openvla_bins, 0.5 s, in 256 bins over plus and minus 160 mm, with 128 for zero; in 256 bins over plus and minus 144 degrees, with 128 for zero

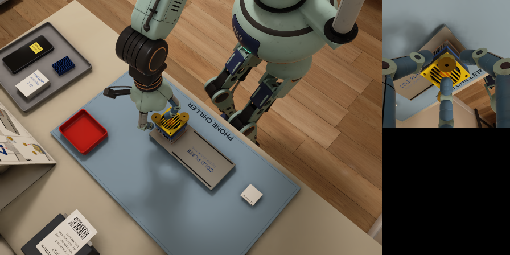R -88 -29 881, 1 46 89, 43 -81 41, 39, tips 0 -28 146, 24 14 146, -24 14 146. Base. Camera 888, -1 -46 -89

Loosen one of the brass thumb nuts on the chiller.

128 130 132 128 128 128 55 128 131 128 125 126 128 131 126 128 128 128 128
